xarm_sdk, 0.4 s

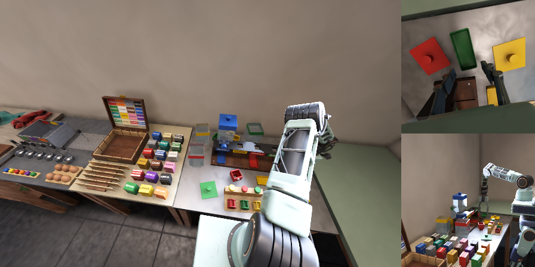R 493 -372 69, 0 0 -100, -99 -13 0, 74. Base. Camera -2 147 832, 67 10 -74, 15 -99 0
arm.set_servo_cartesian([493.4, -372.4, 68.8, -180.0, 0.0, -82.4])
arm.set_gripper_position(457)
base.move(0.0, 0.0, 0.0)

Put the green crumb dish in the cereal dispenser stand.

arm.set_servo_cartesian([493.0, -371.2, 33.4, -180.0, 0.0, -82.4])
